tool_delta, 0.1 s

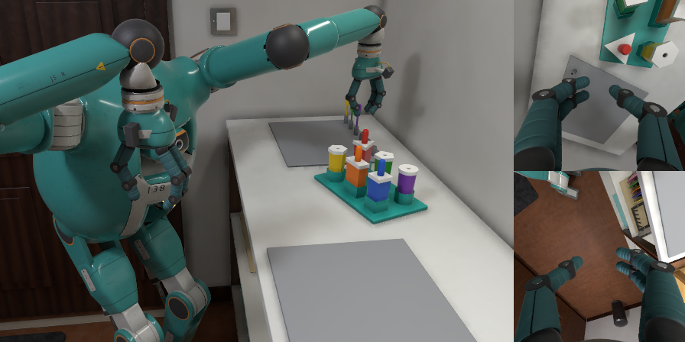R -164 366 662, 0 100 -1, 95 0 -30, 48, tips 0 -33 145, 12 32 147, -12 33 146. L 294 410 1232, 3 100 2, -86 3 -51, 28, tips 0 23 145, 12 -22 146, -12 -22 146. Base. Camera 1434, 0 44 90, 100 -1 0

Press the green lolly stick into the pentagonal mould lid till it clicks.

R500500500t500500500i500500500m500500500 L457469506499500500501t500500500i500500500m500500500 B500500500
